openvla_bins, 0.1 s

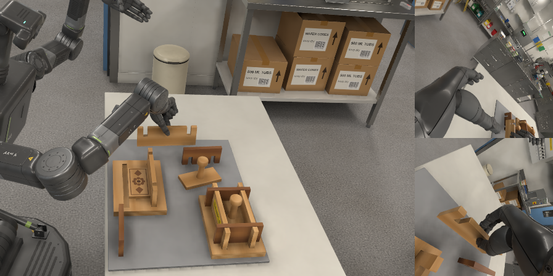R -124 -27 1417, 28 73 62, -17 -60 78, 8, tips 15 34 124, 24 57 126, 7 58 125, -10 40 61, -21 39 55. L -250 -442 1631, 54 68 -49, -71 5 -71, 96, tips 15 12 123, 21 -106 124, 4 -106 125, -13 -107 122, -28 -104 102. Base. Camera 1808, 14 -80 -58

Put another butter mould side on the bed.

127 122 117 126 137 134 0 128 128 128 128 128 128 128 128 128 128 128 128 128 128 128 128 128 128 128 128 128 255 128 128 128 128 128 128 128 128 128 128 128 128 128 128 128 128 128 128
